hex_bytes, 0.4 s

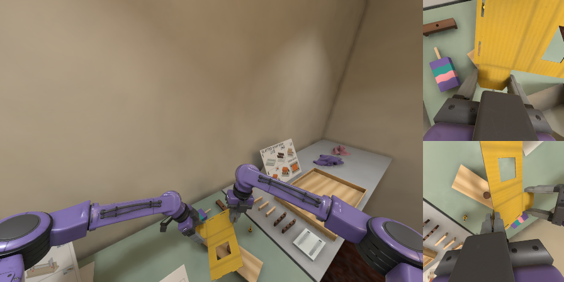R 89 510 404, -18 98 -3, -98 -18 -12, 7. L -49 592 403, 50 87 6, 12 0 -99, 65. Base. Camera 1587, 0 39 92, 100 0 0

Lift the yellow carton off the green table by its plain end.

8227828281F77FB7F48E28008008008008008005BE800800800
